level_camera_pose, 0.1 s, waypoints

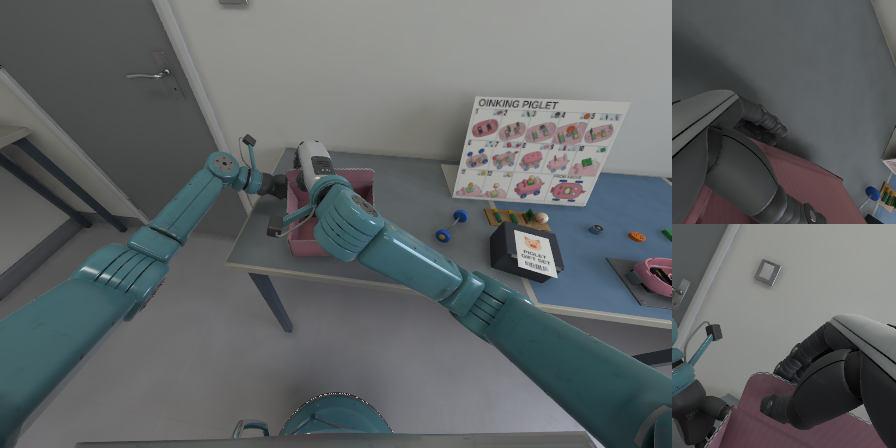R -73 282 374, -38 70 60, -1 -66 76, 8, tips 15 33 124, 21 56 126, 4 57 125. L -71 412 470, 99 6 -9, 1 -88 -47, 86, tips 15 4 124, 21 -97 125, 4 -97 125. Base. Camera 1284, 0 76 64, 100 0 0
R482570343462570560499434576008t500500500i500500500m500500500 L482603368599506491501412453086t500500500i500500500m500500500 B500500500

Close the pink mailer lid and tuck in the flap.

R482570343462570560499435576000t500507500i500498499m500493500 L482603367599506492501410455086
